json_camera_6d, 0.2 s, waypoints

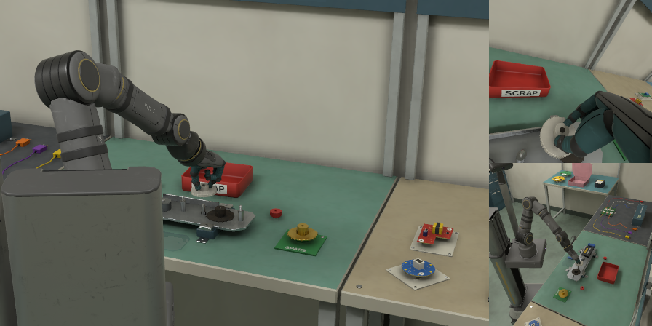R -86 47 1790, -15 75 64, 90 -17 41, 9, tips 13 23 104, 14 51 106, 6 37 55. Base. Camera 1664, 0 -93 -38
{"arm": {"position": [-0.086, 0.047, 1.790], "rotation": [-0.416, -0.639, 0.647, 0.897, -0.170, 0.409], "gripper": 0.009, "thumb": [0.013, 0.023, 0.104], "index": [0.014, 0.051, 0.106], "middle": [0.006, 0.037, 0.055]}, "base": [0.000, 0.000, 0.000]}

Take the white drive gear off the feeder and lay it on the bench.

{"arm": {"position": [-0.037, 0.020, 1.815], "rotation": [-0.414, -0.639, 0.649, 0.898, -0.168, 0.407], "gripper": 0.000, "thumb": [0.014, 0.028, 0.103], "index": [0.014, 0.046, 0.104], "middle": [0.006, 0.038, 0.054]}, "base": [0.000, 0.000, 0.000]}
